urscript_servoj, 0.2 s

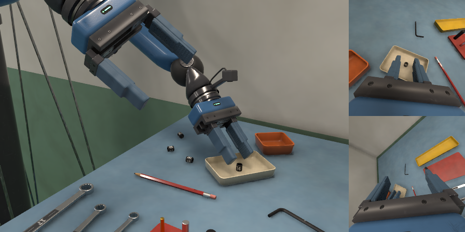R joints -3 -17 120 0 -50 -147, 502 -192 247, 79 4 -61, -28 -86 -42, 94. L joints -16 8 54 55 -17 116, 566 22 38, 67 -44 -60, -55 -83 0, 34. Torso joints 845. Camera 698 -616 371, -36 86 -37, 92 39 0
servoj([-0.0576, -0.2988, 2.0898, -0.0033, -0.8804, -2.5738]) # right
rq_move(0) # right
servoj([-0.2753, 0.1427, 0.9374, 0.9548, -0.3035, 2.0172]) # left
rq_move(163) # left
set_torso([0.845])

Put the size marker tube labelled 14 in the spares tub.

servoj([-0.0585, -0.3001, 2.0915, -0.0039, -0.8801, -2.5731]) # right
servoj([-0.2798, 0.1846, 0.8376, 1.1160, -0.2706, 1.8508]) # left
